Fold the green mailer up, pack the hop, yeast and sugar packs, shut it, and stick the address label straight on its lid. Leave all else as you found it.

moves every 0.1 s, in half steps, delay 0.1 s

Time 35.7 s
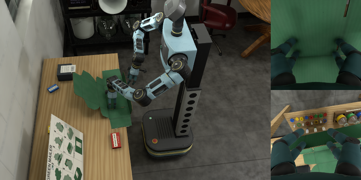C551 R492885594480597486494485401051t519466631i519534631m481535632r481466631e511826679 L458902553490600499513500401091t519553631i519446631m481449631r481551631e512822500

R437466569463566443500
R415480580467570447500 Lt500497500
R398494590473572452500 Li500504501
R388504594479574454500t500499500r500499500 Li500506501m500504500r500497500
R386514590483572454500 Lt500494502i500512502m500510501r500491501
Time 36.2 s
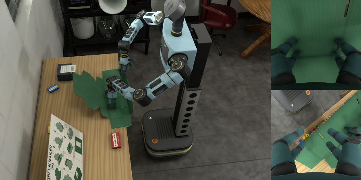C551 R478881609506594465443475422052t519466631i519534631m481534631r481466631e517816690 L458902553490600499513500401091t519553631i519446631m481449631r481551631e512822500

R383526580483572454500 Lt500495502i500510502m500508501r500493501
R385544560483572456500 Lt500496501i500508501m500503500r500497500
R385562540485572456500i500501500m500501500 Lt500497501i500506501m500498500r500502500
R386574518487566460500 Li500504501m500496500r500504500
R388576502489558466500 Lt500498501m500496500
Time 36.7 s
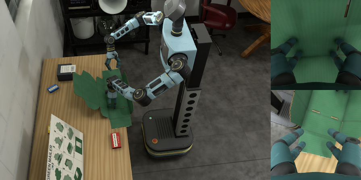C551 R454888623514585449408492462053t519465631i519534631m481534631r481465631e511821682 L458902553490600499514500401091t518554631i519447631m481455632r481546632e512822500

R392566488494542478500 Lt500498500i500503500m500496499r500503499
R400550480500526490500 Lt500497500i500505501m500500499r500500499
R430528479 Lt500494500i500509501m500505500r500495500
R462514485504506502500 Lt500495501i500508502m500504501r500496501
R488504492 Lt500496501i500506501m500501500r500499500
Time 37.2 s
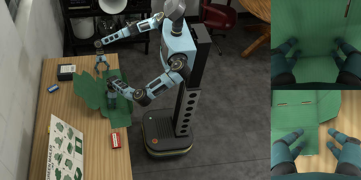C551 R434899621512581442401503485053t519465631i519535631m481535631r481465631e498824661 L458903553490600499514500401091t518554630i519447630m481454632r481547632e512822500

Lt500497501i500505501m500497500r500502500
Lt500498501r500504500
Li500503502m500496500
Lt500498501r500503500
Li500502501r500502499
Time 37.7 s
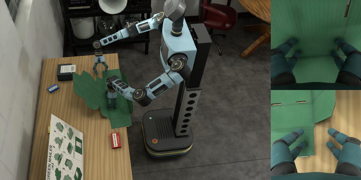C551 R433899621510581443401503486053t519465631i519535631m481535631r481465631e498824661 L458902553490600499514500401091t518554631i519447631m481452632r481549632e512822500

R502498496 Lt500499500r500502499
Lt500498501i500505501m500501500r500499500
hold
Li500504501r500499500
Li500503501m500499500
Li500504501m500501500
Li500505501r500499500
R492500490502498504500 Lt500497500
R476498480504498512500
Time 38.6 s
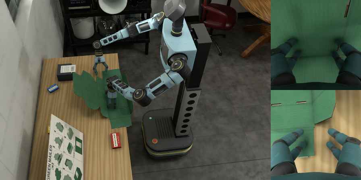C551 R433899621510582443401502486053t519465631i519535631m481535631r481465631e498824660 L458902553490600499514500401091t518554631i519447631m481452632r481549632e512822500

R469498465506496514500 Li500504501
R479498448 Lt500498501m500499500r500501500
R497498440502496504500 Li500503501
R511498442498496498500 Lm500498500r500502500
R527496459496494492500 Lt500499501
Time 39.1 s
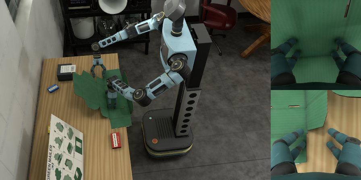C551 R429899613507583445401497483053t519465631i519535631m481535631r481465631e496824655 L458902553490600499514500401091t518554631i519447630m481451632r481549632e512822500

R544494481496490486500e502500508 Li500502501r500502500
R554488501496490486500
R562482509 Lt500497500i500505501m500502500r500498500
R564476505 Lt500495500i500509501m500506500r500494500
R566474495i500499500 Lt500494500i500510501m500507500r500493500
